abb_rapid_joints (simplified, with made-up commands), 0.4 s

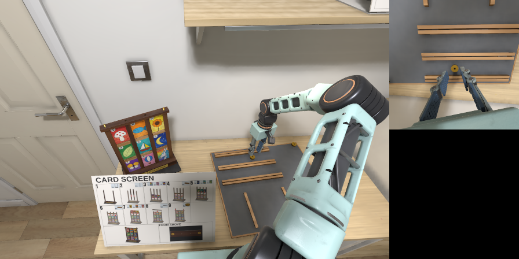R joints 43 67 34 81 -47 46 -11, 565 -205 75, 0 -1 -100, -34 94 -1, 36. Torso joints 442. Base. Camera 0 131 829, 69 -4 -72, -5 -100 0
MoveAbsJ [42.5,67.2,34.4,81.3,-46.8,46.2,-11.3], v10, fine, tool0;
g_MoveTo 35.8;
Set_torso [442.1];
Set_base [0.0,0.0,0.0];

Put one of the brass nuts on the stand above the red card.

MoveAbsJ [41.5,71.3,32.5,79.5,-47.9,43.0,-11.5], v100, fine, tool0;
Set_base [0.0,-0.1,0.0];
